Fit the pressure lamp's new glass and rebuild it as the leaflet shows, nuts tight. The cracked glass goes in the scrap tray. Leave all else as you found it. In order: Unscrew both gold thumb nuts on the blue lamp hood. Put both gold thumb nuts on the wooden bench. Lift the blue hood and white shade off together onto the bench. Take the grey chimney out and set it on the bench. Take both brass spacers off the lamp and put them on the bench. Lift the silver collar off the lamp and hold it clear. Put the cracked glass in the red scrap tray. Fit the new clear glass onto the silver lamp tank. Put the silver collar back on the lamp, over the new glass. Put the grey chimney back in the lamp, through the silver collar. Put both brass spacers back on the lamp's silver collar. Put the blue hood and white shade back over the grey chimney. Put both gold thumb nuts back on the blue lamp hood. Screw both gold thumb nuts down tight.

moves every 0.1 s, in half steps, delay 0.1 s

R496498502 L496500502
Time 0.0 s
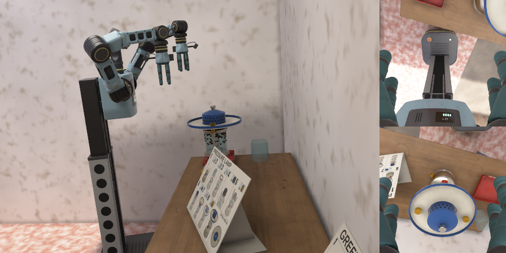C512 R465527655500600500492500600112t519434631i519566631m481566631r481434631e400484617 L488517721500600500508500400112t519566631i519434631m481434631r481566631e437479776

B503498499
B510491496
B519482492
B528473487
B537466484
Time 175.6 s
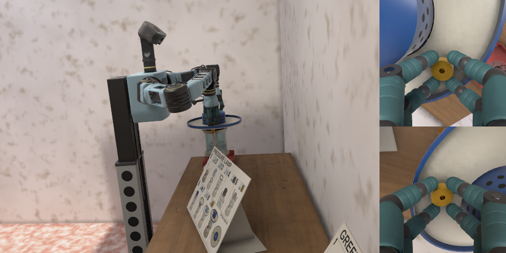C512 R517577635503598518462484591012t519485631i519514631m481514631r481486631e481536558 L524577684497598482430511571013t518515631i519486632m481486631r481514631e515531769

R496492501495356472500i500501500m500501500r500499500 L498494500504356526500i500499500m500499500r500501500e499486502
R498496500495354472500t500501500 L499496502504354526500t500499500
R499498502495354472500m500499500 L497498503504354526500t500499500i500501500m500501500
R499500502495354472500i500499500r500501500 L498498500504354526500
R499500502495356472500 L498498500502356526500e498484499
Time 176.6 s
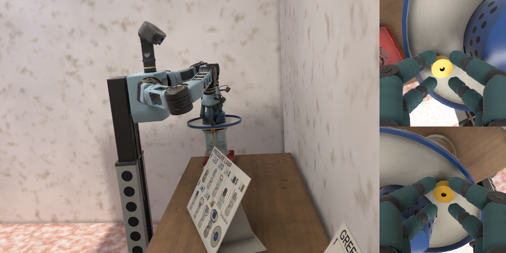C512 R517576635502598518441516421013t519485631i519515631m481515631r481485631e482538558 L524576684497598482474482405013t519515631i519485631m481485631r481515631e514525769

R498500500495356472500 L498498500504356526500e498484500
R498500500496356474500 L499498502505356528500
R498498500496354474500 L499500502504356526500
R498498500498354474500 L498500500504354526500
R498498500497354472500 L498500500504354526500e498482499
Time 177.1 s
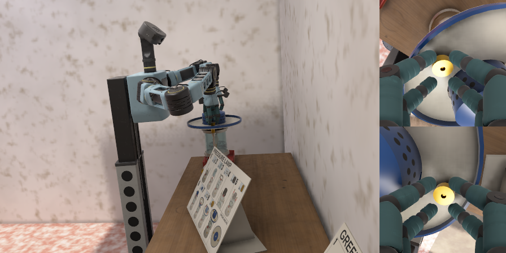C512 R517576635503598518541515410013t519485631i519515631m481515631r481486631e482539558 L524576684497598482571489431013t519515631i519485631m481485631r481515631e514523770

R498500500497356472500 L496498501505354528500
R496500501495356472500e500500500 L496498501505356528500
R496500501496356474500 L498500500505356528500
R499502502496354474500 L498502500504356526500
R499506502496354474500t500505500i500495500m500495500r500505500 L498508500504354526500t500495500i500506500m500505500r500495500e496482499
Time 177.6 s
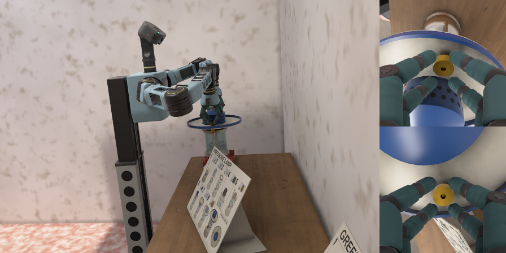C512 R516576635503598518599499490013t519485631i519515631m481515631r481486631e482540558 L524576684497598482596508527013t519515631i519485631m481485631r481515631e513519769

R499510502495354472500 L498510500504354526500
R498512500496362474500t500505500i500495500m500495500r500505500e500504502 L499512502504362526500t500495500i500506500m500505500r500494500
R498510500498402482500t500505500i500495500m500495500r500505500 L498508500502402518500t500495500i500506500m500505500r500494500
R498506500498446490500t500505500i500495500m500495500r500500499 L499504502500446510500t500495500i500506500m500503500r500494500
Rt500505500i500495500m500499500r500499500 Lt500498499i500503499m500503499r500497499
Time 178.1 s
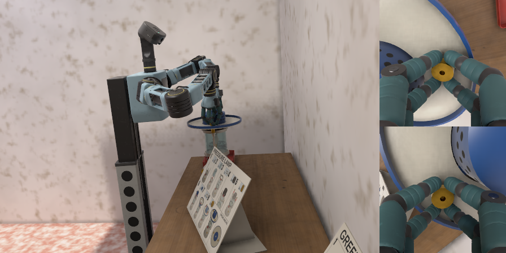C512 R517578635503598518572486568000t519493631i519508631m481508631r481490631e482541558 L524578684497598482541517589000t519507632i519493632m481491631r481507632e512516769

Rt500502499i500496498m500496498r500505498 Lt500495498i500509496m500508497r500492497
Rt500506497i500491496m500491496r500511497 Lt500493497i500511495m500510496r500491496
L496500501m500510496
Rr500509497
R499498502501526504500m500492497 L496500501499526494500t500496499i500507497m500506498r500494498
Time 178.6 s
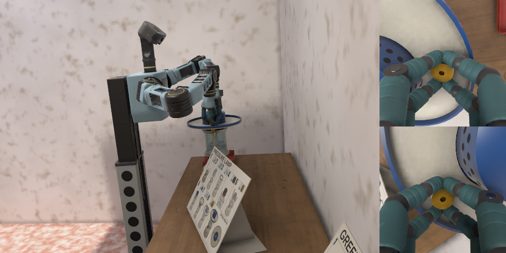C512 R517579635503598518571486568000t519494631i519507631m481506631r481493631e482541558 L524578684497598482540518590000t519506631i519494631m481493631r481506631e512516769

R499498502503570512500 L496500501499570486500r500494497
R499498502505610519500 L496500501497610480500t500495498i500509496m500507497r500493497
R496498501504634524500 L497500503496634476500i500510496m500508497r500491496
R496498501504642526500 L499500502496642474500
R496498501505644528500m500491496 L497500503495646472500t500495498
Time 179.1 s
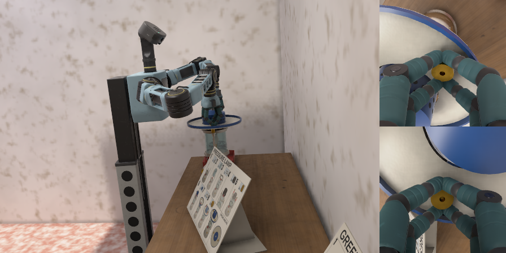C512 R517579635503598518600496505000t519496630i519504630m481506631r481494631e482541558 L524579684496598482590511541000t519505631i519494632m481494631r481507631e513519769

R497498503504646526500i500494497e500494498 L497500503495646472500e502512500
R497498503504646526500 L497500503495646472500m500508496
R497498503504646526500 L497500503495644472500
R497498503504646526500 L497500503495644472500
R499498502504646526500 L499500502495644472500
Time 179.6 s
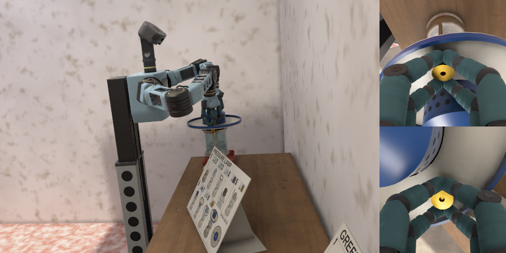C512 R517579635503598518554513417000t519497630i519504630m481506631r481494631e482540558 L524579684497598483581492442000t519506631i519494632m481495631r481507631e514522769

R499498502504644526500 L499500502495646472500
R499500502504644526500e500494498 L499500502495646472500e502512500
R499500502504646526500 L499500502496646474500t499496498i500509496
R499498502505646528500 L498500500496646474500
R499498502505646528500 L498498500496646474500
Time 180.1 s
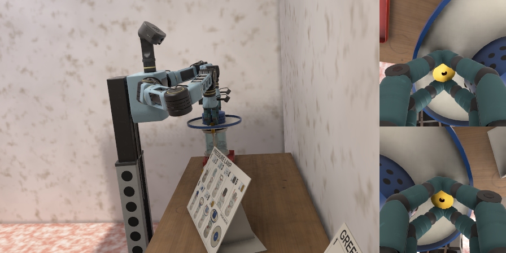C512 R517579635503598518453517413000t519496630i519502629m481504630r481497630e482539558 L524579684497598483489483402000t519503630i519496631m481498629r481505631e514525769

R499498502505646528500 L498498500494646475500
R499498502504646526500 L496498501493644473500e500508500
R499498502504646526500 L496500501495644472500
R499498502504644526500t499504498 L496500501495644472500
R499500502505644528500e500490498 L496500501495646472500
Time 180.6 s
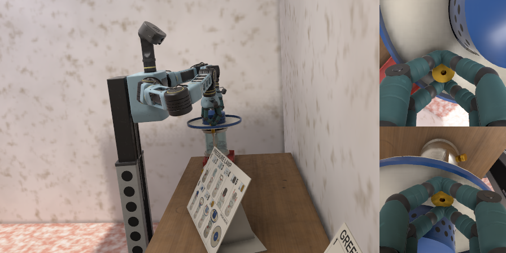C512 R516578635503598518400504498000t519496630i519502629m481505631r481498629e482539558 L524579684497598483408491461000t519502630i519495631m481498629r481505630e515528769

R499500502505644528500 L497500503496646474500
R499500502505646528500 L497500503496646474500
R499502502504646526500 L499500502496646474500r500493497
R499502502504646526500 L499500502493646473500
R498502500505646528500 L499500502494646475500e499510504
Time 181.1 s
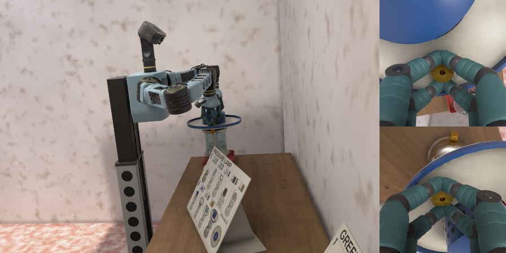C512 R517578635503598518448486585000t519496630i519503629m481507631r481497629e481538558 L524579684497598483421508560000t519502629i519495632m481497629r481504630e515530769

R498500500504620524500t499503499i500497499m500492497r500503499 L497500503495620479500t499500500i500507496m500503499r500495498
R498498500502576516500t499498500i500503500m500498498r500498500 L497498503499576486500t499505501i500500498m500498500r500501499
R498496500500510502500t499492501i500509501m500504499r500491501 L497494503500510498500t499511501i500493499m500491501r500508500
R499492502497442488500t500490501i500511502m500506500r500489502 L497490503500442510500t499512502i500490500m500489502r500511501
R499488502497392480500t500491501i500511502m500505500r500489502 L498486500503392520500t500510501i500491500m500489502r500511501e499484502
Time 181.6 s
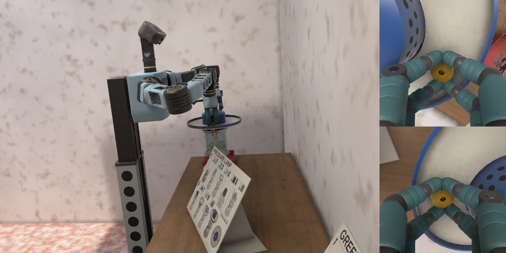C512 R517578635503598518480483597007t519488631i519511631m481512631r481489631e481538558 L524578684497598482446513583008t518512631i519489631m481489631r481511630e515531769

R499488502496364474500t500494500i500508501m500504500r500492501 L498488500504366524500i500492500m500491501
R498490500496356474500t500498500i500503500r500497500e502500500 L500490500504356526500t500501500i500497500m500496500r500502500
R498494500495356472500t500501500r500501500e503494503 L498494500504354526500i500500501m500499500
R498496500495356472500i500499500r500501500 L498496500502354526500i500501500m500502500
R496498501495356472500t500501500r500501500 L496500501502356526500i500501500
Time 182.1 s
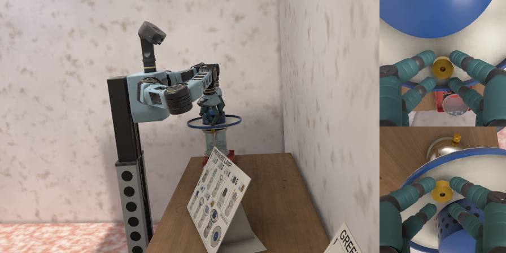C512 R517576635503598518410495543014t519485631i519515631m481515631r481485631e482538558 L524576684497598483400498507014t519515631i519484631m481484631r481515631e514527769

R496500501495354472500 L499500502502356526500i500501500
R498500500495354472500 L499498502504356526500e498486500
R498500500495354472500 L498498500504354526500
R498500500496356474500 L498498500505354528500
R496498501496356474500 L496500501505354528500
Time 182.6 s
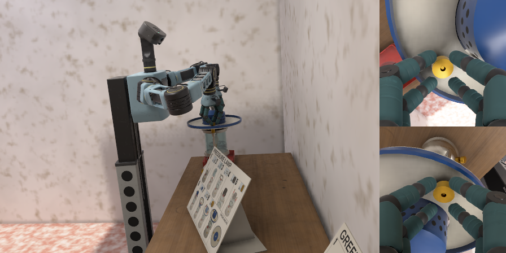C512 R517577635503598518418513444013t519485631i519515631m481515631r481485631e482539558 L524576684497598482445484418013t518515631i519485631m481486631r481515631e514525769

R498498500495356472500 L496500501504356526500e498484499
R499498502495354472500e502502500 L498500500504356526500
R499500502495354472500 L498498500504356526500
R498500500495354472500 L498498500504354526500
R498500500496356474500 L499498502504354526500
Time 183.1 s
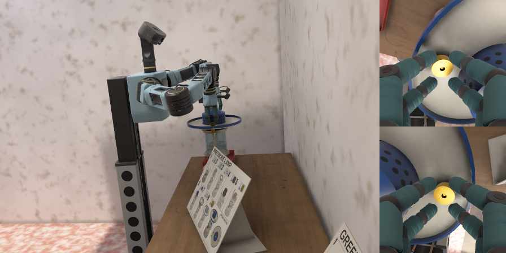C512 R517576635503598518510517402013t519485631i519515631m481515631r481485631e482540558 L524576684497598482546486412013t518515631i519485631m481486631r481515631e513522769

R496498501496356474500 L498500500504354526500e498482499
R496498501496356474500 L498500500504356526500
R498498500497354472500 L496500501505356528500
R498500500497354472500 L496498501503356528500
R498502500496354474500 L498500500502354526500e495480497
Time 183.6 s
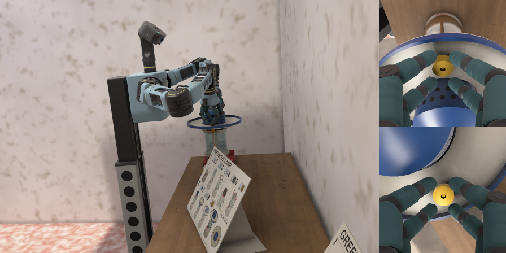C512 R517576635503598518592505460013t519485631i519515631m481515631r481485631e482541558 L524577684497598482600502496013t518515631i519485631m481486631r481515631e513519769

R498506500496356474500e503502503 L498504500504354526500
R499508502495356472500t500505500i500495500m500495500r500505500 L499510502505354528500t500495500i500505500m500505500r500496500
R499512502495356472500 L498512500505356528500
R498510500497380478500t500505500i500494500m500495500r500505500 L498510500503380522500t500495500i500505500m500505500r500496500
R498506500497424486500t500505500i500494500m500495500r500505500 L498506500501424514500t500495500i500505500m500505500r500496500
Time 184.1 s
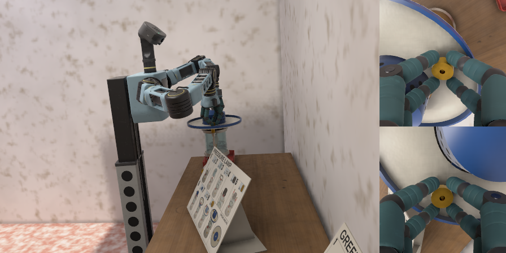C512 R517578635503598518582487556004t519490631i519510631m481511631r481489631e482542558 L524578684497598482554516582004t518510631i519490631m481490631r481512631e512515768

R498502500499464494500t500505500i500494500m500495500r500500499 Lt500495500i500505500m500501500r500496500
Rt500504500m500495500r500499500 Lt500495500i500505500m500499500r500496501
Rt500503498i500495497m500496498r500505498 Lt500499499i500502499m500503499r500499500
Ri500494497m500495497r500507498 Lt500496498i500507497m500508497r500495498
R498500500500508502500t500505498i500493497m500494497r500509498 L498500500500508498500t500495497i500509495m500511496r500493496
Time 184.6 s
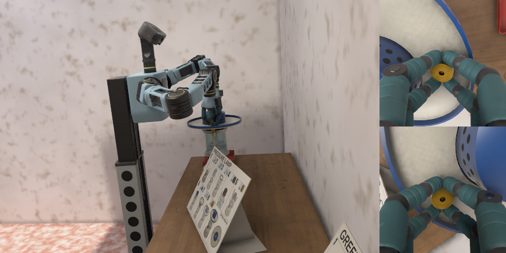C512 R517579635503598518571486569000t519493631i519507631m481507631r481492631e482542559 L524579684497598482541518590000t519507631i519493632m481492631r481508631e512515769

R498500500502548508500 L496500501500546492500i500510495
R498500500502592516500 L497500503498590482500t500495498i500509496e502506500
R499500502503626522500 L497500503496626476500i500508497m500507497r500495498
R499498502504640526500i500493497m500493498 L497500503496640474500i500508496m500507497r500494497
R499498502504644526500t499506497i500492496m500492497r500507497e500492498 L499500502496644474500
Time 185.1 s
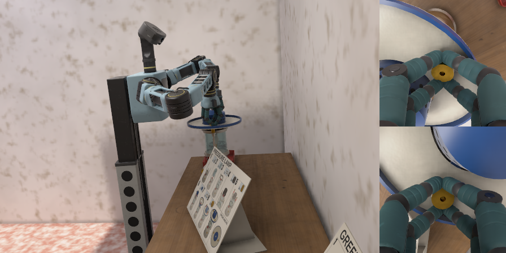C512 R517579635503598518599494515000t519494631i519506631m481507631r481494631e482542559 L524579684497598482586512550000t519505630i519493631m481495630r481508630e512517769

R499500502504646526500i500491496m500491496 L499500502495644472500
R497500503504646526500 L499498502495646472500
R497500503504646526500 L497500503495646472500
R499498502506644525500 L499500502495646472500e502514501
R499498502504644526500 L499500502495644472500
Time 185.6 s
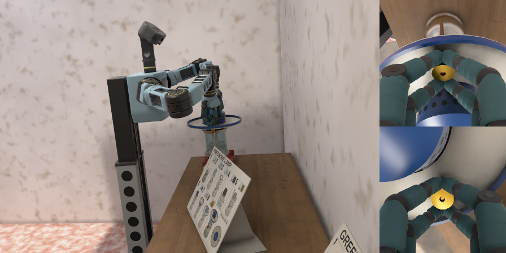C512 R517579635503598518563512423000t519494631i519506631m481506631r481494631e482541558 L524579684497598483587494451000t519505630i519493631m481495630r481508630e513521769

R499498502504646526500 L499498502495644472500
R499500502505646528500 L499500502495646472500
R499500502504646526500 L499500502496646474500
R499500502504646526500m500493497r500506497e500492498 L498500500496646474500e502512501
R499498502504646526500 L498500500496644474500
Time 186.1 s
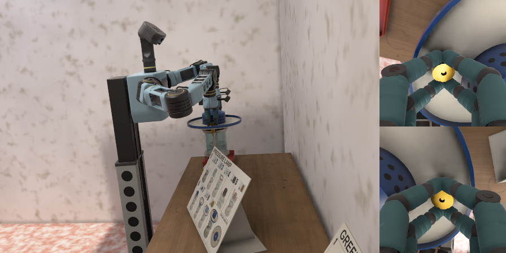C512 R517579635503598518463518409000t519496630i519502630m481505630r481496630e482541558 L524579684497598483500483402000t519504630i519495630m481496630r481508630e514524769

R499498502505646528500 L497500503495644472500
R499498502505644528500 L497500503493646473500
R499498502505644528500 L497500503495646472500
R499498502505644528500 L496498501496646474500e502508500
R499498502504646526500 L496498501495646472500
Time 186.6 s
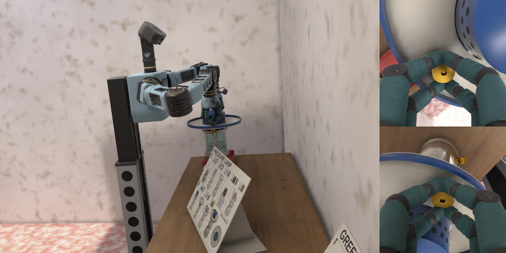C512 R517579635503598518401505487000t519496630i519502629m481505631r481498629e482540558 L524579684497598483413489452000t519503629i519495630m481498629r481506629e514527769

R499498502505646528500 L496498501496646474500
R499500502505646528500 L497498503496646474500
R499500502505646528500e500494498 L497498503496644474500
R499500502504646526500 L497498503494644475500
R497500503504644526500 L497498503494646475500
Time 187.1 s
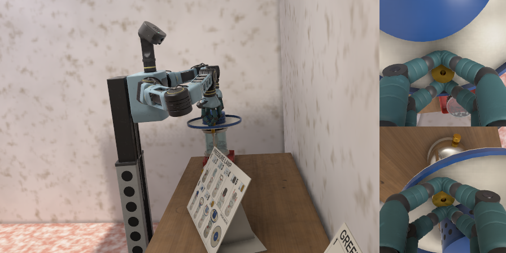C512 R517579635503598518440487579000t519496630i519502630m481507632r481501627e482539558 L524579684497598483414506551000t519501629i519495630m481498629r481505629e515529769

R499500502504638526500 L497500503496638474500r500496499e500506500
R499500502503598520500t500501499i500499499m500494497r500497502 L497498503497600480500t499503501i500503499m500500499r500499500
R499498502502548510500t500495500i500506500m500500498r500490503 L497496503498548490500t499509502i500496500m500493501r500505501
R499494502499474496500t500490501i500512501m500504499r500485504 L497492503499474506500t499512502i500491501m500489502r500508502
R499490502498414484500t500490501i500512501m500504498r500484504 L499488502502414516500t500511502i500491501m500489502r500509502
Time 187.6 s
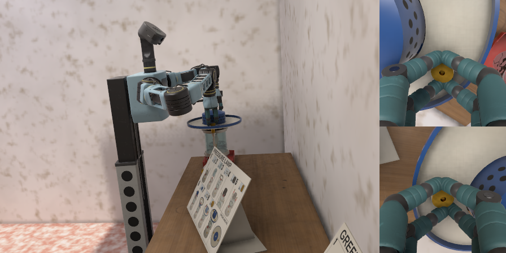C512 R517578635503598518495482598000t519491630i519507630m481511631r481495629e482539558 L524579684497598482458515590001t519509630i519491631m481493630r481509630e515530769

R498488500497374478500t500492501i500510501m500504500r500488503e502494500 L498486500504374524500t500507501i500492501m500490502
R498490500496360474500t500497500i500504500r500495501 L498488500504360526500t500503500i500495500
R498492500495356472500t499500500i500501500m500501500r500499500 L498492500504356526500i500499500m500498500r500501500e498482500
R497496503495356472500t500501500i500499500r500501500 L498496500504356526500t500499500m500501500e498482500
R496498501495354472500t500501500 L498498500504354526500
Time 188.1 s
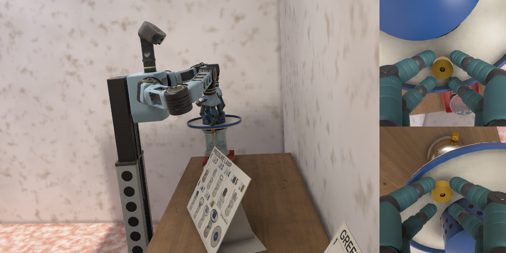C512 R517577635503598518415493552014t518485631i519515631m481514631r481485631e482539558 L524577684497598482402500517014t519515631i519484631m481484632r481515631e514527769

R496500501495354472500 L498498500504354526500i500501500
R498500500495354472500 L496500501504354526500
R498498500495356472500 L496500501502356526500e496484501
R498498500495356472500 L497500503502356526500
R498498500495356472500 L499498502504356526500
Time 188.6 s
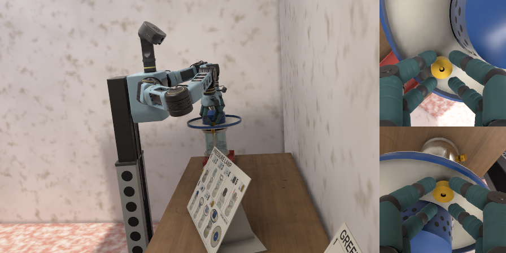C512 R517577635503598518413511453013t519485631i519515631m481514631r481485631e482540558 L524577684497598482437484424013t519514631i519485631m481485632r481515631e514524769

R499500502495354472500 L499498502504354526500
R498500500495354472500e500500500 L498498500505354528500
R498500500496354474500 L498500500505354528500
R498498500496356474500 L498498500504354526500
R496498501495356472500 L498500500504356526500e497480497
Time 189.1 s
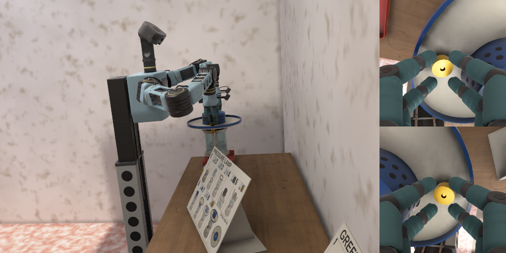C512 R517577635503598518500518402013t519485631i519515631m481514631r481485631e482541558 L524577684497598482537485408013t519514631i519485631m481485632r481515631e513521769

R496500501495356472500 L496500501504356526500
R496500501495354472500 L498498500504356526500
R498500500496354474500 L496498501505354528500
R499498502496354474500 L498498500505354528500
R499500502496356474500e500500500 L499500502505354528500e495478495
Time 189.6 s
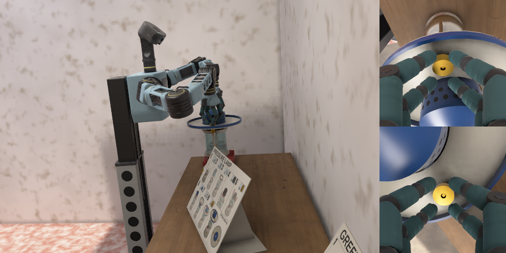C512 R517577635503598518587506451013t519485631i519515631m481514631r481485631e483542559 L524577684497598482599501486013t519514631i519485631m481485632r481515631e513518769

R499502502498356474500 L498504500504356526500
R498506500498356474500t500505500i500495500m500495500r500505500 L498508500504356526500t500494500i500505500m500506500r500495500
R498510500495354472500 L496510501504356526500
R498512500496362474500t500505500i500495500m500495500r500505500 L498512500504362524500t500494500i500505500m500506500r500495500
R498510500498400482500t500505500i500495500m500495500r500505500 L499508502502400518500t500494500i500505500m500506500r500495500
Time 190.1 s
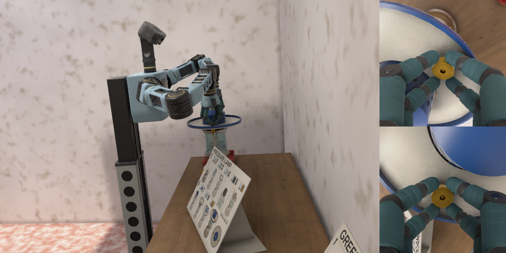C512 R517578635503598518586488549004t519490631i519510631m481510631r481489631e482543559 L524578684497598482561516577003t519509631i519490631m481490632r481510631e512514768

R499504502498446490500t500505500i500495500m500495500r500501500 Li500505500m500501500r500495500
Rt500499500i500495500m500501500r500499500 Lt500498499i500501499m500503498r500499499
Rt500502499i500496498m500497498r500505498 Lt500494497i500507497m500509496r500493497
Rt500505497i500493496m500493496r500510496 Lt500493497i500509496m500511496r500492497
L496500501t500495498i500507497m500509497r500494498
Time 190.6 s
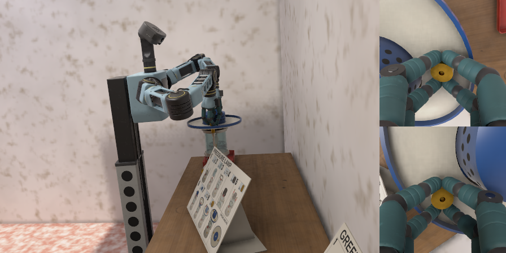C512 R517579635503598518571486568000t519493631i519507631m481507630r481492631e482543559 L524579684497598482541517590000t519505631i519492631m481493631r481506631e512513768

R498500500501524504500i500493497 L496500501499524496500
R498498500503568512500m500494498 L496500501497568488500e502506500
R498498500503610520500 L496500501497610480500i500507497
R496498501504636524500e500492500 L496500501496634474500t500495498i500508497m500508497r500493497
R496498501504644526500 L497500503495644472500i500509496m500509496r500492496
